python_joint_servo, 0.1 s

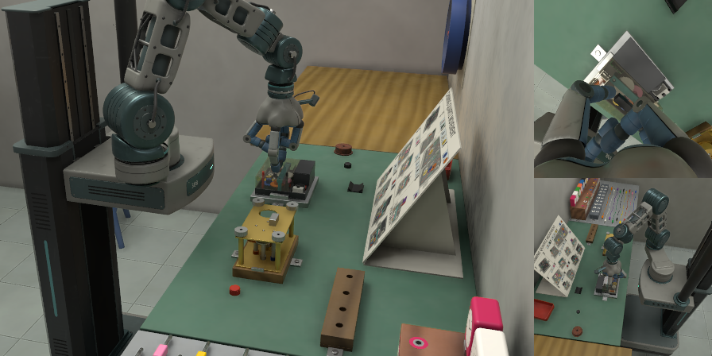R joints 70 -118 14 116 0 51 137, 342 101 78, 0 1 -100, 3 -100 -1, 44, tips 0 -29 158, -23 0 98, 0 33 157, -21 0 124. Torso joints 535. Base. Camera 650 -1205 617, -23 89 -40, 97 26 2
arm.servo_j([1.218, -2.064, 0.240, 2.016, -0.005, 0.882, 2.393])
arm.gripper.move(0.044)
arm.move_thumb(0.000, -0.029, 0.158)
arm.move_index(-0.023, 0.000, 0.098)
arm.move_middle(0.000, 0.033, 0.157)
arm.move_ring(-0.021, 0.000, 0.124)
torso.move(0.535)
base.move(0.000, 0.000, 0.000)

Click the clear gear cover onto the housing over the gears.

arm.servo_j([1.217, -2.061, 0.237, 2.024, -0.004, 0.879, 2.390])
arm.move_thumb(0.000, -0.031, 0.159)
arm.move_middle(0.000, 0.032, 0.159)
torso.move(0.533)
